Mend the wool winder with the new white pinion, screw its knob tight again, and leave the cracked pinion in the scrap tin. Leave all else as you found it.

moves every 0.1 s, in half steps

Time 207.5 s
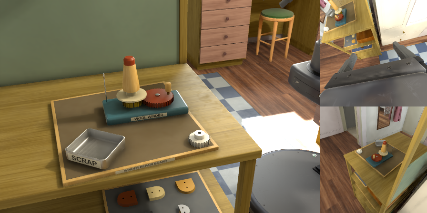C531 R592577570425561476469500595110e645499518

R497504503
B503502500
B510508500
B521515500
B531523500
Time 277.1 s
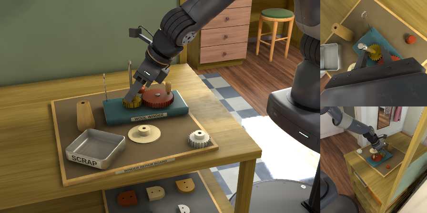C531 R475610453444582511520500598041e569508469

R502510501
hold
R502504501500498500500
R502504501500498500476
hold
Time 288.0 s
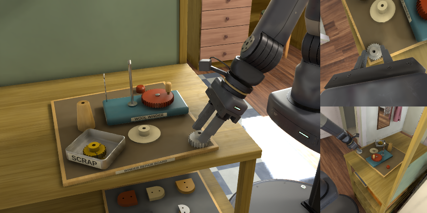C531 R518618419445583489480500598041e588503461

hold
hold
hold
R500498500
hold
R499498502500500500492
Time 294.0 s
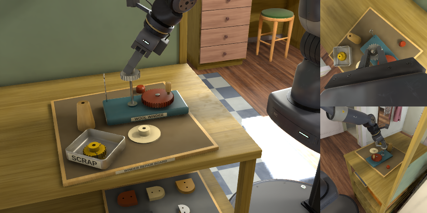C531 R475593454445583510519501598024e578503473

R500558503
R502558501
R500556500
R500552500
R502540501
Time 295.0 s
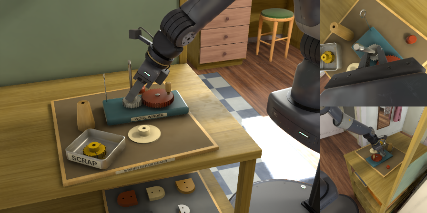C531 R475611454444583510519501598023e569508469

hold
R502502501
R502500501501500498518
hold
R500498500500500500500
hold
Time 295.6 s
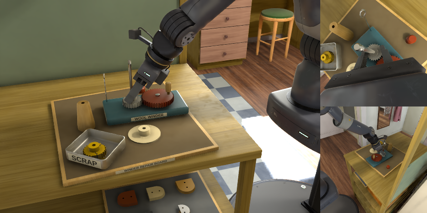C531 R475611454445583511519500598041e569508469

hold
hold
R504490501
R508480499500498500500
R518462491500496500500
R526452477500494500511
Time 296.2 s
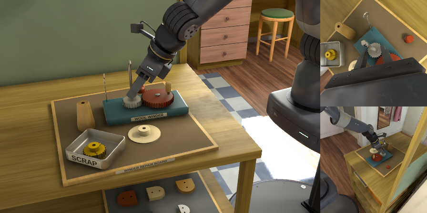C531 R477605452445583509517500599041e572507470

R532458451499490502500
R530474427499486502500
R525494412502482501500
R519510413502482501500
R514528432500486500500
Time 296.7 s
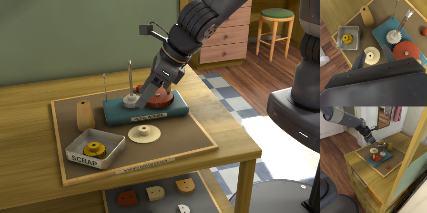C531 R484603432443582502503500600052e578505466

R509536451499490502500
R506534474499492502500
R502524491
R502512501
hold
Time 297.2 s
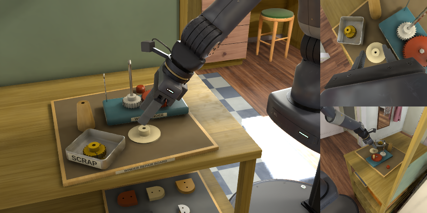C531 R485610427442582499499500600052e574507461

hold
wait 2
R499510502498500499492
R499522502
R500534503501500498500
R502538501
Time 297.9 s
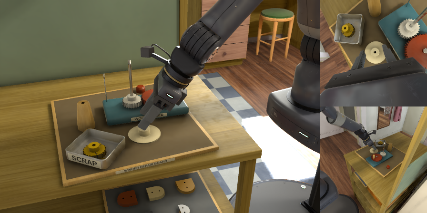C531 R485614427443582499499500600052e572509460

R500534500
R502524501
R502512501
R502504501
hold
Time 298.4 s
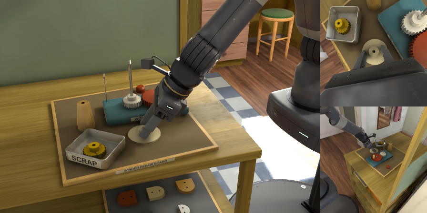C531 R485620427443582499499500600044e569511458

R502498501500500500476
hold
hold
hold
hold
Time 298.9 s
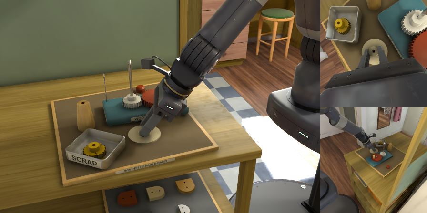C531 R485620427443582500499500600026e569511458

hold
R500498503500500500494
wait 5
R502488501
R502474501
R502450501499502502500
R500430503500504500500
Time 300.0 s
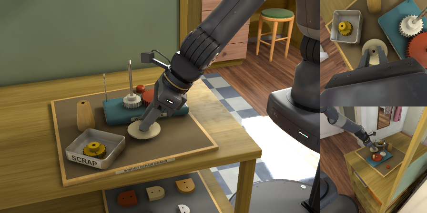C531 R485614427443582500500500600026e572509460

R500412503500504500500
R500402503498504499500
R501398506500504500500
R497400513500506500500
R488410534500508500500
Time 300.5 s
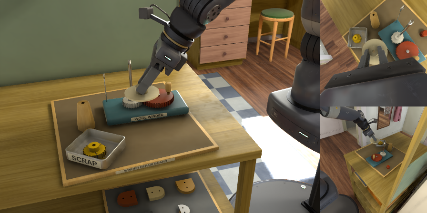C531 R485589428443582502504500600026e583503467

R479426558500512500500
R473446578500514500500
R470466589500516500500
R468480587500514500500
R474490574500512500500
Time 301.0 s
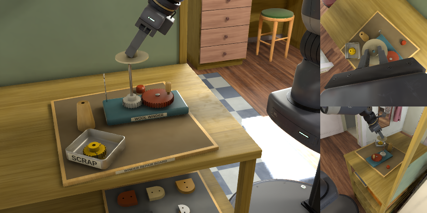C531 R477576448444583508516501599026e585501473

R485504547502508501500
R495514519
R499512504
hold
R502500501
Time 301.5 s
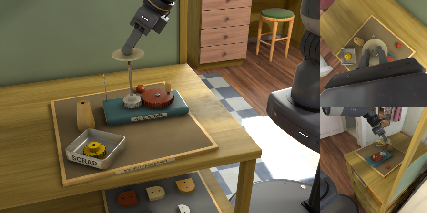C531 R475578454444582511519500598026e583501474

hold
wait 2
R502506501
R503512500
R503512500499500502500
R502512501
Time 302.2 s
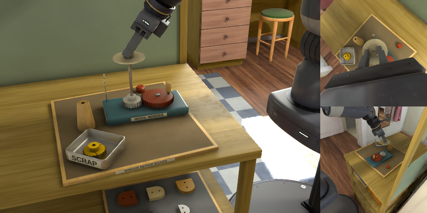C531 R475580454444582511519500598026e583502474

R502510501
R500510500
R500508500
R502508501
hold
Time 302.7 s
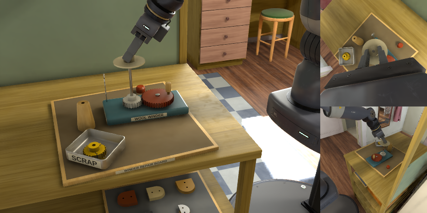C531 R475583454444582510519501598026e582502474

hold
hold
R500508503
R500518503
R500536500
R500548500
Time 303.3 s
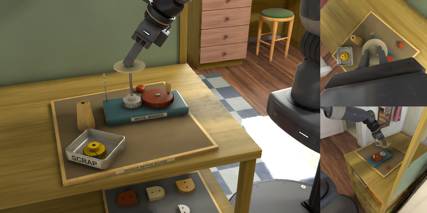C531 R475586454444582510519501598026e580503473

R500556500
R500558500
R500556500
R500552500
R500538500
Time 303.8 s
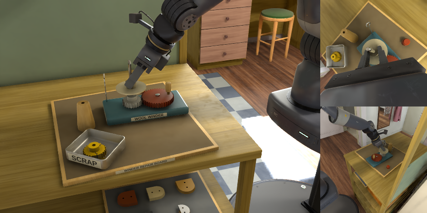C531 R475602454444582510519501598026e573506471

R500526500
R500516500
R499512502
R500506500
hold
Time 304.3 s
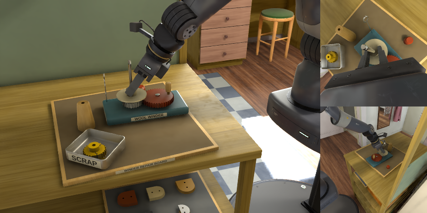C531 R475606454444582511519501598026e571507470

hold
R500502500
R499500502498500499518
hold
hold
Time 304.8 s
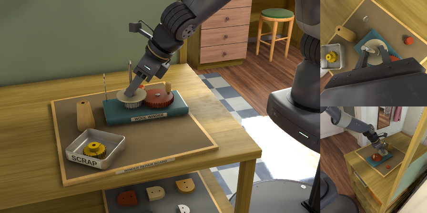C531 R475607454444582510519501598042e571507470

R502498501
hold
hold
R504488501
R506474499
R508452499
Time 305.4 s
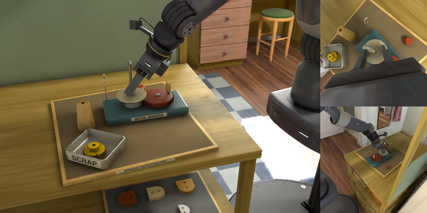C531 R475604454444582510519501598044e573506471

R511434499500502500500
R513416497
R505406494502502501522
R483412483
R457428473500504500500
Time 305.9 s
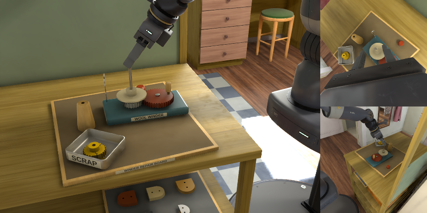C531 R477584452443582511521500598051e582502473

R432462463500506500500
R417492459500506503500
R410516459500504503500
R415526462500504503500
R427542467
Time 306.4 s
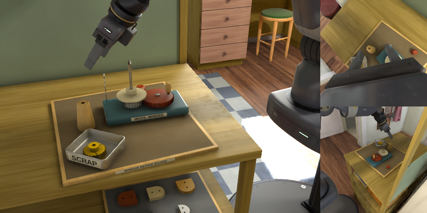C531 R457580442444581514525501597066e564512464

R446554475500502503500
R466562485500502503500
R481562492
R494548498
R500530500
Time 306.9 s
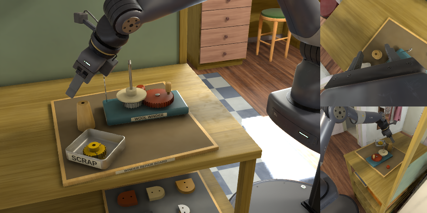C531 R446596436443581516527500596066e553522459

R502512501
hold
hold
R502498501
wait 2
R502506501500500500492
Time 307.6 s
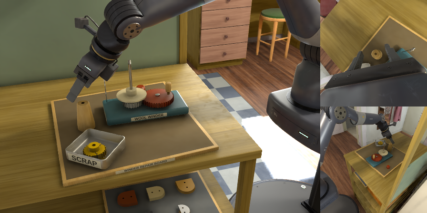C531 R446598436443581515527500596066e553522459

R502516501
R502526501
R502532501
R503534503
R502532501
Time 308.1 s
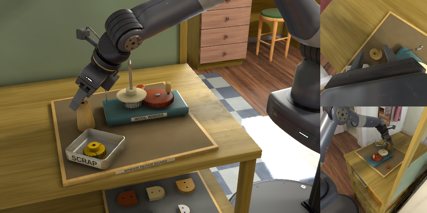C531 R446605436443581516527500596058e551524458

R502532501
R502532501
R502526501
R502518501
hold
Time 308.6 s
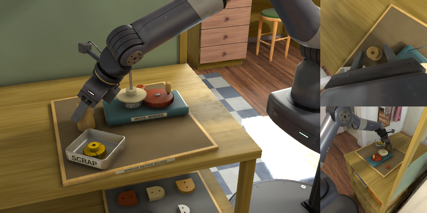C531 R446613436443581516527500596058e548527457

hold
R502498501499500502473
hold
hold
hold
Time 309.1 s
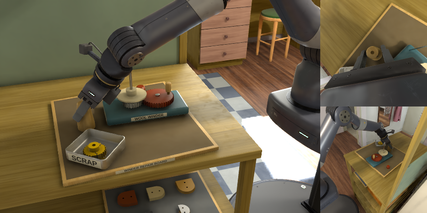C531 R446613436442580515527501596040e548527457

hold
hold
hold
R502498501500500500493
R502498501500500500504
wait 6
R502488501
R503474503
R503448503
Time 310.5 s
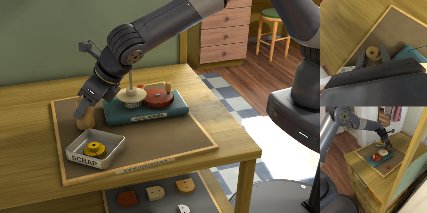C531 R446612436442580515527501596037e549526458

R502426501
R502408501
R506400505500498500500
R518400512
R532404521500498500500
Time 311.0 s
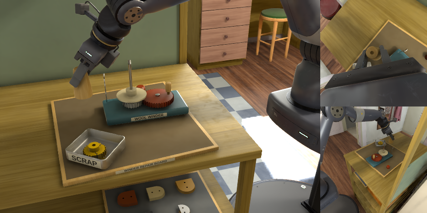C531 R448587437442580515526501597037e557518461

R550420530500496500500
R566436543500496500500
R576450549500496500500
R580462551501496498500
R576472549501496498500
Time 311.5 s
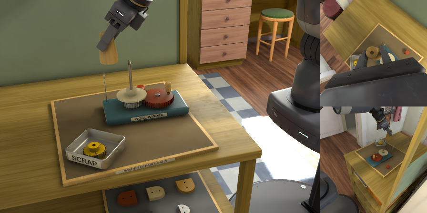C531 R463572447441580513522501598037e576505471

R566482543
R543500527500498500500
R520514511
hold
R500504500
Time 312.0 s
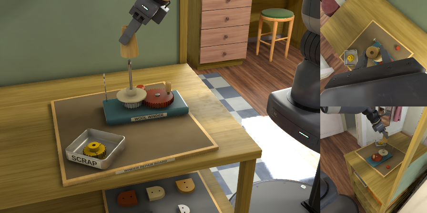C531 R475571454441580512520500598037e585501475

hold
hold
hold
R500504503498500499500
R499512504
R497514503
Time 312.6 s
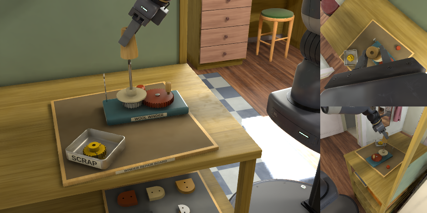C531 R474572454442581511520501598037e585501475

R499512502
R500510503
R502510501
R502508501
R502508501
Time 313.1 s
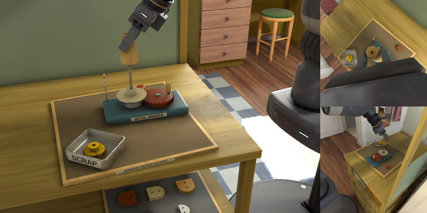C531 R474576454442581511520501598037e584501474

hold
hold
hold
R500508503
R500520503
R502538501
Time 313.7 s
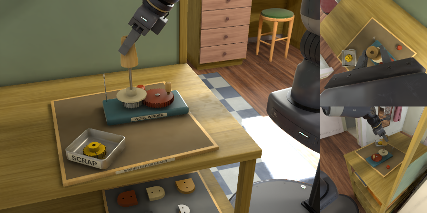C531 R474578454442581511520501598037e583502474

R502554501
R502560501
R502556501
R500544503
R500530503
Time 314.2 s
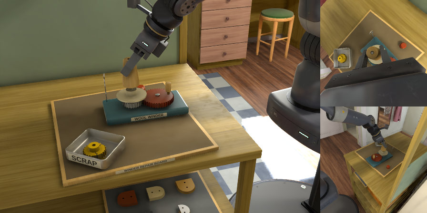C531 R474593454442581511520501598037e577504472

R502518501
R502514501
hold
R502506501501500498500
hold
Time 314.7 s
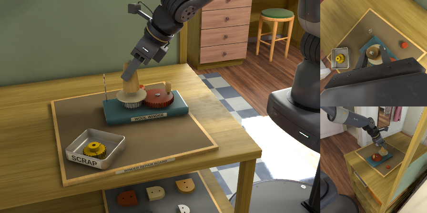C531 R474595454442580511520501598037e576504472

hold
R500506503500500500522
hold
R502506501500500497500
hold
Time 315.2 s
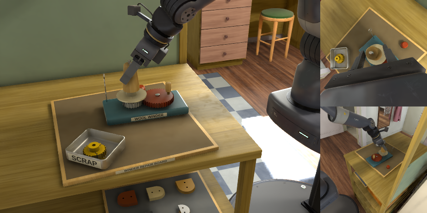C531 R474596454442581511520501598058e576505472

hold
hold
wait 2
R504488501
R507474501500502497500
R514450501499502494500
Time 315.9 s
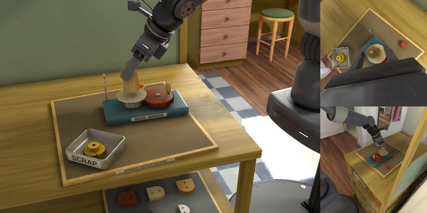C531 R475592454443582512521500598059e577504472

R519434505496502492493
R521430522494506485500
R517442542492508478500
R512468558491510472500
R506494569489512468500
